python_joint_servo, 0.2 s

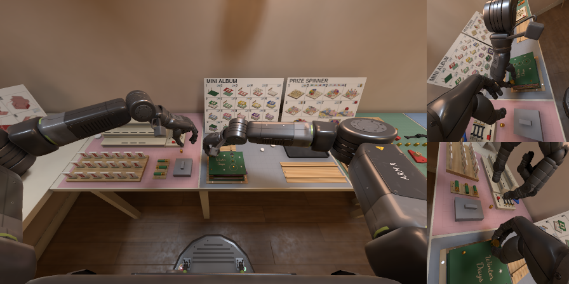R joints 83 27 -100 98 60 -45 33, 477 8 77, -1 -1 -100, 65 76 -1, 10, tips 14 34 124, 24 59 126, 6 58 124, -10 42 57, -21 40 52. L joints 86 48 -87 107 87 -53 -2, 465 108 173, -1 0 -100, -50 87 0, 28, tips 15 -25 125, 24 -68 125, 6 -68 126, -10 -40 66, -21 -39 59. Torso joints 313. Base. Head 0 47. Camera 85 1 602, 66 0 -75, 0 -100 0
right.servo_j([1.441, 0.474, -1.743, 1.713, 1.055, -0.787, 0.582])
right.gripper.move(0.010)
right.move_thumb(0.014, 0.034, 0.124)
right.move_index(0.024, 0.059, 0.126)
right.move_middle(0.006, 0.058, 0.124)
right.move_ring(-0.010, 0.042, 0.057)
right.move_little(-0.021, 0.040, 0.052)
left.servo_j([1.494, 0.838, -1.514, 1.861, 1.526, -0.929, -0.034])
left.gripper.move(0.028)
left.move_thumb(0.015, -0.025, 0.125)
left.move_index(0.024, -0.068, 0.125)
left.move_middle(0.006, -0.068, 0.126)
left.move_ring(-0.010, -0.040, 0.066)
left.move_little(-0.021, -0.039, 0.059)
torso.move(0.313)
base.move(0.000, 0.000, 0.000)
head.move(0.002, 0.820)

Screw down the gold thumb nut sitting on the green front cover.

right.servo_j([1.385, 0.428, -1.690, 1.778, 0.773, -1.053, 1.087])
right.gripper.move(0.000)
right.move_thumb(0.018, 0.049, 0.119)
right.move_index(0.022, 0.051, 0.122)
right.move_middle(0.005, 0.053, 0.122)
right.move_ring(-0.010, 0.042, 0.056)
right.move_little(-0.021, 0.040, 0.051)
left.servo_j([1.494, 0.838, -1.514, 1.861, 1.527, -0.929, -0.035])
left.move_ring(-0.010, -0.041, 0.066)
